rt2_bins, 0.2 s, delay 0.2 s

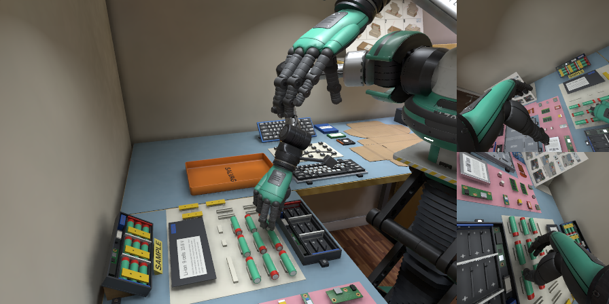R 470 -160 56, 2 -12 -99, 86 50 -4, 34, tips 15 21 125, 24 70 125, 6 71 126, -10 41 66, -22 39 59. L 519 -10 409, 0 0 -100, -100 0 0, 96, tips 15 12 123, 21 -106 124, 4 -106 125, -13 -107 122, -28 -104 102. Base. Camera 833 347 531, -39 -82 -41, -90 44 -3

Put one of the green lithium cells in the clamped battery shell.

0 156 148 126 137 128 78 189 128 131 127 128 127 128 128 127 127 128 128 127 128 128 128 128 128 128 128 128 128 0 128 128 128 128 128 128 128 128 128 128 128 128 128 128 128 128 128 128
